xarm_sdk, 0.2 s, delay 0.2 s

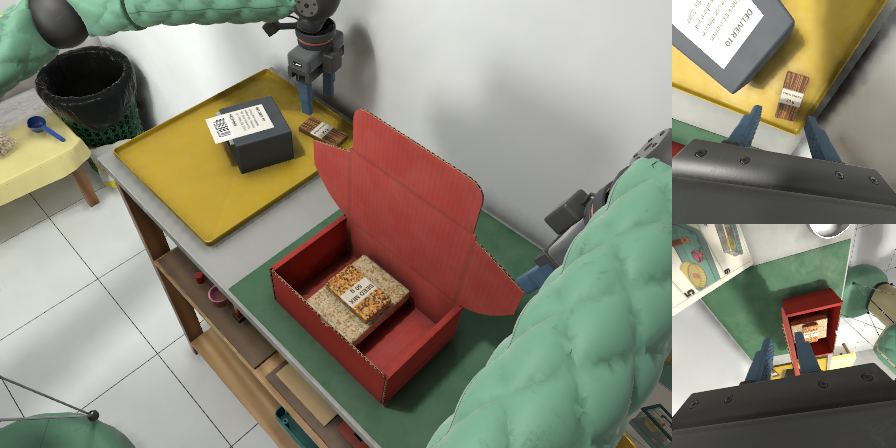R 767 -593 252, -1 34 -94, -100 -4 0, 30. L 903 -42 106, 0 0 -100, 97 26 0, 60. Base. Camera 374 -704 750, 42 48 -77, 75 -66 -1
right.set_servo_cartesian([767.2, -592.9, 252.5, 179.9, 19.9, -87.9])
right.set_gripper_position(232)
left.set_servo_cartesian([903.4, -41.5, 105.6, 180.0, -0.2, 105.0])
left.set_gripper_position(465)
base.move(0.0, 0.0, 0.0)

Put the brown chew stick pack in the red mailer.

right.set_servo_cartesian([767.7, -592.7, 252.2, 179.9, 19.9, -87.9])
left.set_servo_cartesian([913.9, -36.8, 55.5, 180.1, -0.3, 104.0])
